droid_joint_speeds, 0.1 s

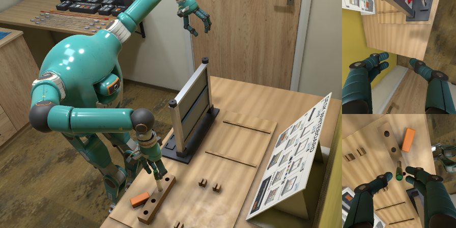R joints 121 70 -100 75 111 -84 -133, 582 -321 143, 0 -1 -100, -94 34 0, 28, tips 0 -23 145, 12 22 147, -12 22 147. L joints 135 93 -79 112 -79 91 -130, 485 295 339, 46 1 -89, -89 0 -46, 45, tips 0 32 146, 12 -30 146, -12 -30 147. Torso joints 431. Base. Camera 1060 -836 980, -44 62 -65, 87 48 -14

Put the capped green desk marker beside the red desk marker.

[0.00, 0.00, 0.00, 0.00, 0.00, 0.00, 0.00, 0.87, 0.000, 0.000, 0.000, 0.000, 0.000, 0.000, 0.000, 0.000, 0.000, 0.00, 0.00, 0.00, 0.00, 0.00, 0.00, 0.00, 0.65, 0.000, 0.000, 0.000, 0.000, 0.000, 0.000, 0.000, 0.000, 0.000, 0.000, 0.000, 0.000, 0.00]
